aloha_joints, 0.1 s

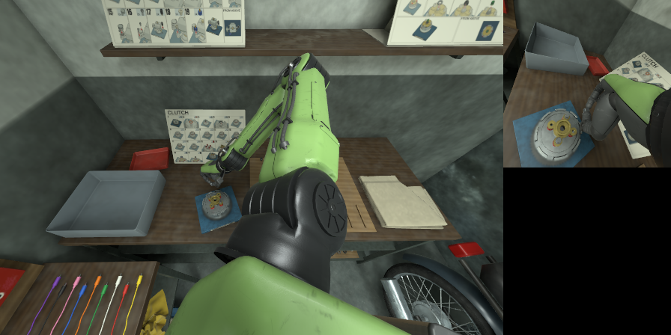R joints -51 100 125 -33 110, 385 -344 178, 4 13 -99, 99 -14 2, 2, tips 17 34 106, 19 56 108, 7 45 63, -10 43 56. Torso joints 872. Base. Head -66 52. Camera 81 -69 770, 25 -56 -79, -91 -41 0
[-0.892, 1.737, 2.174, -0.582, 1.926, 0.02, 0.017, 0.034, 0.106, 0.019, 0.056, 0.108, 0.007, 0.045, 0.063, -0.010, 0.043, 0.056, 0.872, 0.000, 0.000, 0.000, -1.153, 0.909]

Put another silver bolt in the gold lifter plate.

[-0.878, 1.777, 2.281, -0.652, 1.927, 0.00, 0.017, 0.037, 0.104, 0.020, 0.051, 0.106, 0.007, 0.045, 0.063, -0.010, 0.043, 0.056, 0.872, 0.000, 0.000, 0.000, -1.152, 0.909]
